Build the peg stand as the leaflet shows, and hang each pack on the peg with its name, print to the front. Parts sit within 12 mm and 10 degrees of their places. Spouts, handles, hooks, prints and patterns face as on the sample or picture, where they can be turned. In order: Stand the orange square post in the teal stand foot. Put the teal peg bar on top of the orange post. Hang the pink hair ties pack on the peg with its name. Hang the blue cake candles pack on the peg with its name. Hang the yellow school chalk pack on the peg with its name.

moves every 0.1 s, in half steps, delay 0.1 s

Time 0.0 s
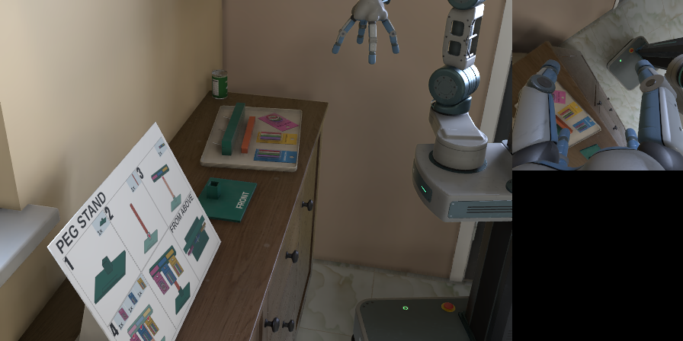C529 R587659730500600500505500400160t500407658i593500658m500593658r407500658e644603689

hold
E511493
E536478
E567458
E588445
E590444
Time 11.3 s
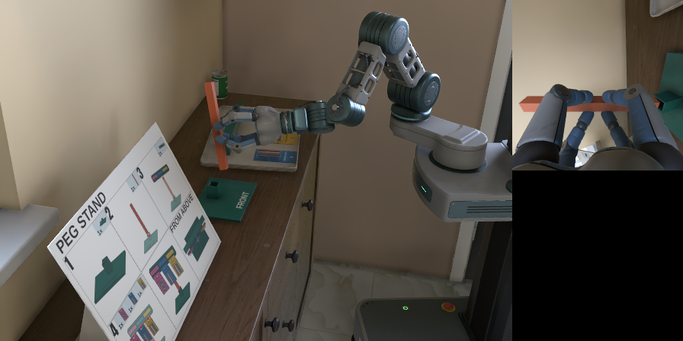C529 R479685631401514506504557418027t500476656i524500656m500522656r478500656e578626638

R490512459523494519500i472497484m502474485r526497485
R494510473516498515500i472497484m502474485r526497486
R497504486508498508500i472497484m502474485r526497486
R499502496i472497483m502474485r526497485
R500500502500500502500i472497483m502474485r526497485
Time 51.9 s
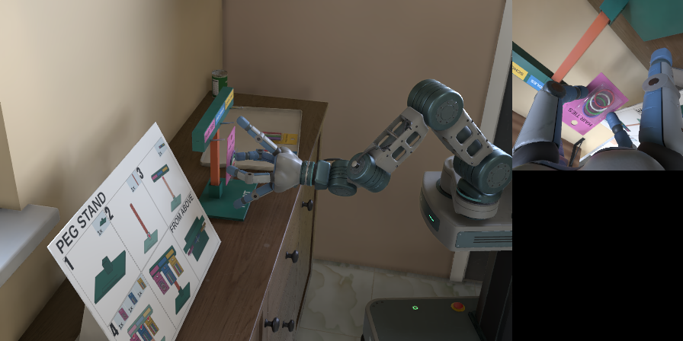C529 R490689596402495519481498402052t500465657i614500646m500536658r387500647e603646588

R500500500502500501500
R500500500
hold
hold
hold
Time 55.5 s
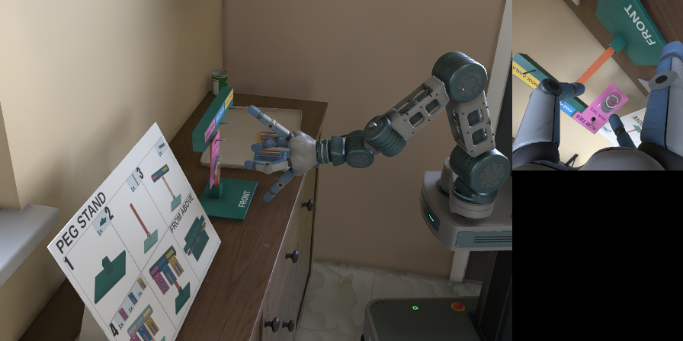C529 R505689612405525518482502402067t500457658i624500638m500543657r376500638e623629603

R558508581493500461500
R554510582495498460500
R547512586495498460500
R541514589493498461500
R533516589493498461500
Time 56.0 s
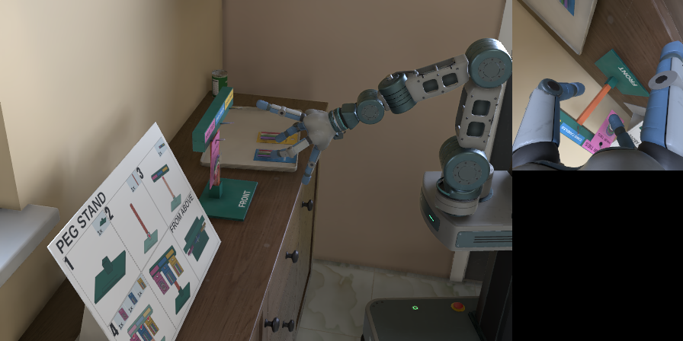C529 R520693633419557515483502401067t500457658i624500638m500543657r376500638e637627610

R527516590493498461500
R521518592495500460500
R515520591495500460500
R506522589493498461500
R500522586493498461500
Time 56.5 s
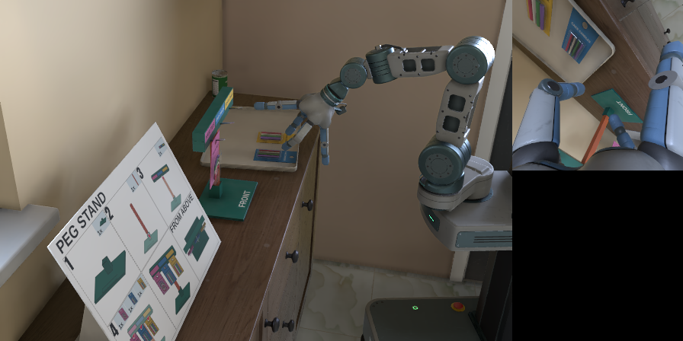C529 R526699656444582510486503401067t500457658i624500638m500543657r376500638e623627617

R492524582493500463500
R485524575493500463500
R476526571493500463500
R468528565493498463500
R460530559493498463500e392540574
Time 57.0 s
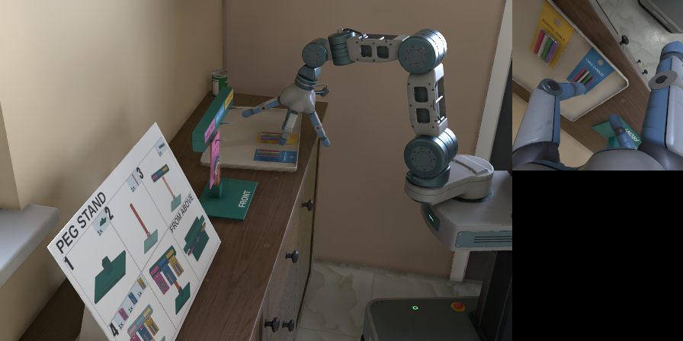C529 R522706676477597504487501401067t500457658i624500638m500543657r376500638e598630638

R457528551494500464500
R462524538496500472500
R469516528497498480500
R483506514
R491502504499500496500
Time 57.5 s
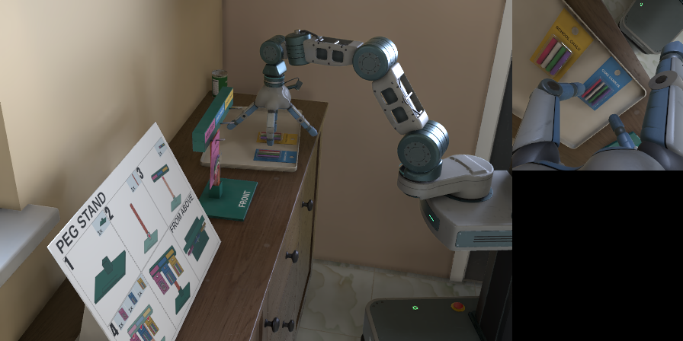C529 R514712685500600500489500401067t500457658i624500638m500543657r376500638e578640651

hold
hold
hold
hold
R500518500
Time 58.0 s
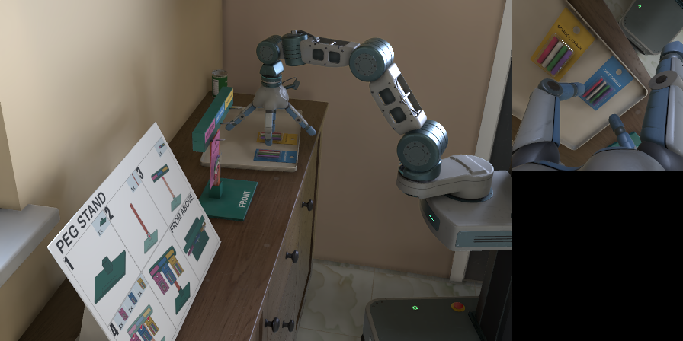C529 R514711685500600500488500401067t500457658i624500638m500543657r376500638e577641652

R500538498
R500548498
R500548500
R502544501
R500534500
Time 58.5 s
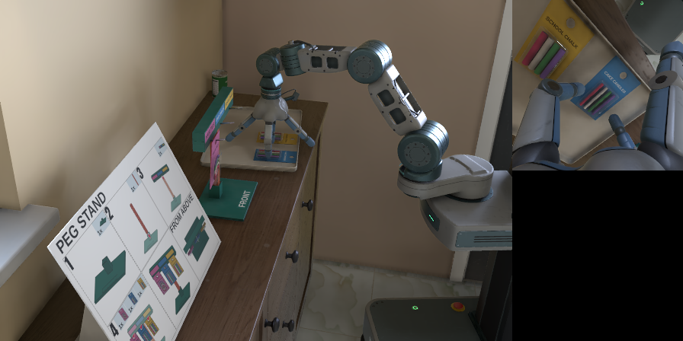C529 R514723685501600500488500401067t500457658i624500638m500543657r376500638e575642652

R500518498
R500506500
hold
Rt500506500m500495500
hold
Rt500506500m500495500
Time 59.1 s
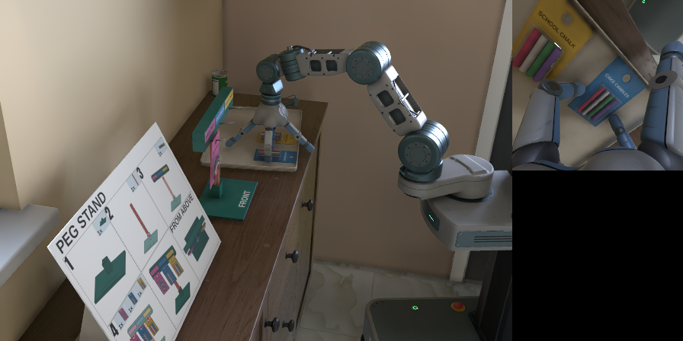C529 R514725685500600500488500401062t500460658i624500638m500541657r376500638e575643652

Rt500506500m500495500
Rt500506500m500495500
Rt500506500m500499500
Rt500501500m500499500
Rt500504498i499500501m500493498r501500501
Rt500505498i496500504m500491498r504500504
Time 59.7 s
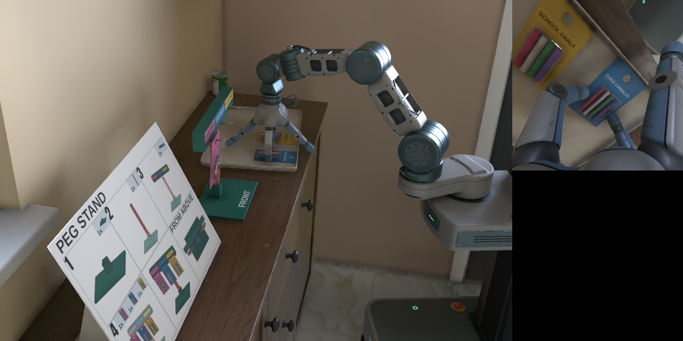C529 R514725685500600500488500401052t500467658i624500638m500538658r376500638e575643652

Rt500505498i494500505r506500506
Ri494500505r507500506
Ri495500504
Ri494500505r504500503
R500498500i494500505
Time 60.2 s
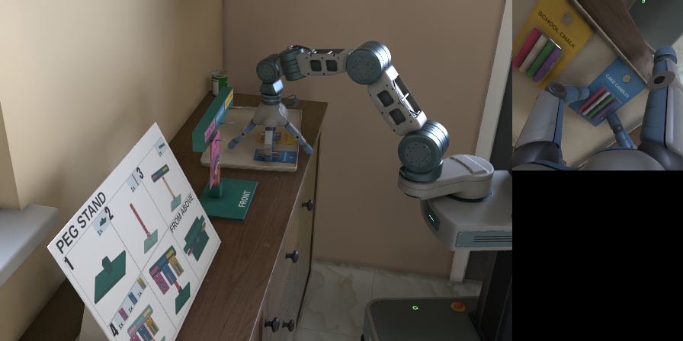C529 R514725685500600500488500401052t500467658i616500645m500537658r384500645e575643652

R500478498r503500502
R501458498500504502500i499500500r504500503
R509458494502516508500i502500498r504500503
R512468489501526514500
R515474484500532516500
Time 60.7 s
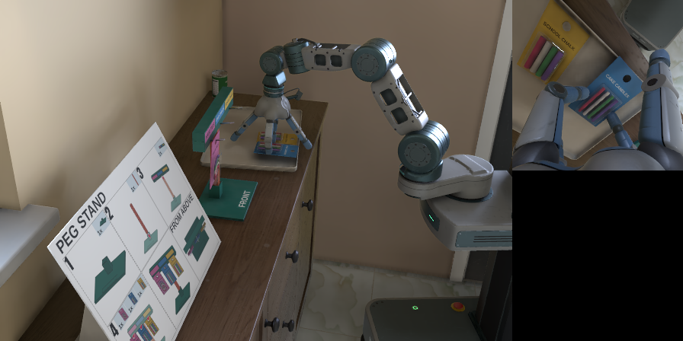C529 R515717684495600501478500402052t500467658i614500647m500538658r389500649e580639649

R515476486500534516500
R515480486500534516500
R512480483498532517500
R512480483498532517500
R512480483496534517500
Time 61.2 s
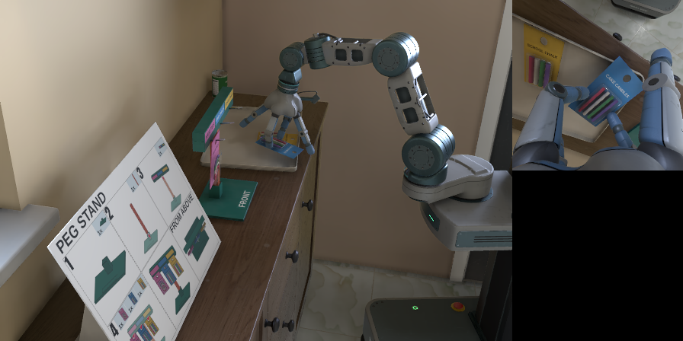C529 R518712680480598504450493414052t500467658i614500646m500538658r389500649e592633642

R510482479496532517500
R508482480494532518500
R508482480494532518500
R507484478492532518500
R507484476490530519500
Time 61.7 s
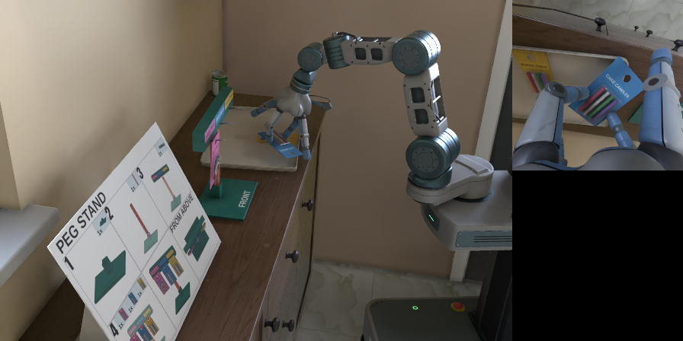C529 R520707674465593507429478434052t500467658i614500646m500538658r389500649e603629633

R505484476490530519500
R505484476490530521500
R504486474490530521500
R502486475488530519500
R500486475486528520500
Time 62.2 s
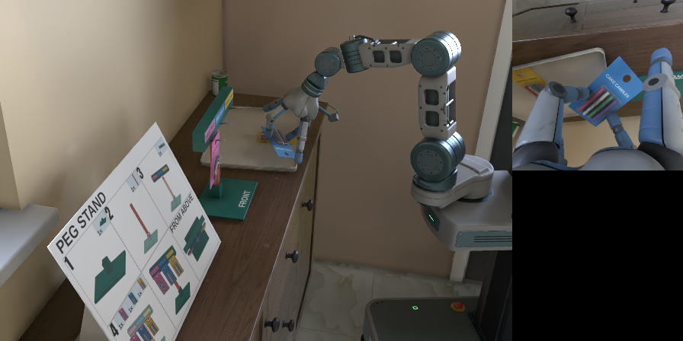C529 R521703668450586510419458459052t500467658i614500646m500538658r389500649e612627626

R498486474484528520500
R500486473484528520500
R498488474484526520500
R498488472484526520500
R496488472482526521500
